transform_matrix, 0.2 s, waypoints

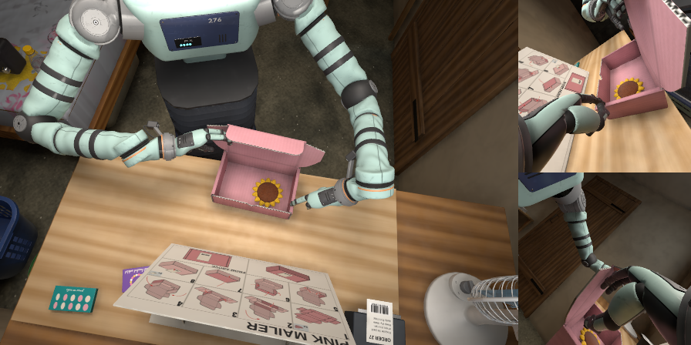R 390 -9 896, -3 66 -75, 6 75 66, 50, tips 13 8 105, 19 70 105, 3 71 106. L 571 206 831, -13 4 -99, -10 99 5, 0, tips 28 -66 80, 24 -92 102, 5 -34 54. Base. Camera 770 -19 1600, -37 13 -92, 21 98 5
right matrix: -0.998 0.057 -0.031 0.390 0.022 0.752 0.659 -0.009 0.061 0.657 -0.752 0.896; gripper: 0.050; thumb: 0.013 0.008 0.105; index: 0.019 0.070 0.105; middle: 0.003 0.071 0.106
left matrix: -0.986 -0.104 -0.131 0.571 -0.110 0.993 0.039 0.206 0.126 0.053 -0.991 0.831; gripper: 0.000; thumb: 0.028 -0.066 0.080; index: 0.024 -0.092 0.102; middle: 0.005 -0.034 0.054
base: 0.000 0.000 0.000

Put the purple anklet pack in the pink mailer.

right matrix: -0.990 0.111 -0.085 0.411 0.023 0.730 0.683 -0.022 0.138 0.674 -0.726 0.895; index: 0.019 0.070 0.104
left matrix: -0.986 -0.105 -0.131 0.571 -0.113 0.992 0.055 0.207 0.124 0.069 -0.990 0.827; index: 0.021 -0.086 0.104
